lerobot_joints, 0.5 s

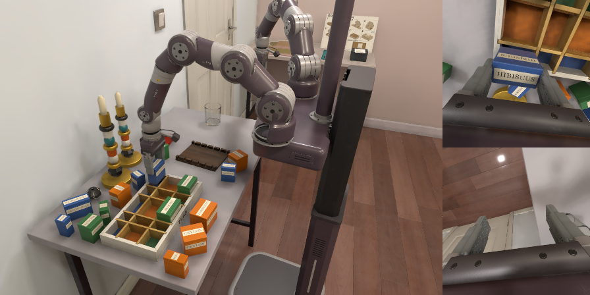R joints 51 33 22 77 0 47 -51, 353 -546 239, 0 0 -100, 0 100 0, 94. L joints 8 47 19 88 0 25 -3, 484 245 115, 1 0 -100, -9 100 0, 71. Torso joints 912. Base. Camera -157 1041 813, 36 -77 -53, -91 -42 1
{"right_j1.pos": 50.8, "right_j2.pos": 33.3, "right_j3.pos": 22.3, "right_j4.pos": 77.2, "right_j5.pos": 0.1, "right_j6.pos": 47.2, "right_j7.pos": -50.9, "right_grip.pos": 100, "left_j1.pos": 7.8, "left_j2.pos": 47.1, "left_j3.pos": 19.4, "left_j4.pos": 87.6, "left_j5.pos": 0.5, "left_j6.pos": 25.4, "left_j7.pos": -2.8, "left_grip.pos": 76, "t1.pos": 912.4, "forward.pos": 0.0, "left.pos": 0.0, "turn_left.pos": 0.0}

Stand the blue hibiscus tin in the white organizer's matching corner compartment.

{"right_j1.pos": 50.7, "right_j2.pos": 33.5, "right_j3.pos": 22.3, "right_j4.pos": 77.1, "right_j5.pos": 0.0, "right_j6.pos": 47.3, "right_j7.pos": -50.8, "right_grip.pos": 100, "left_j1.pos": 7.8, "left_j2.pos": 50.3, "left_j3.pos": 19.8, "left_j4.pos": 85.5, "left_j5.pos": 0.3, "left_j6.pos": 24.1, "left_j7.pos": -2.7, "left_grip.pos": 65, "t1.pos": 912.4, "forward.pos": 0.1, "left.pos": -0.1, "turn_left.pos": 0.0}
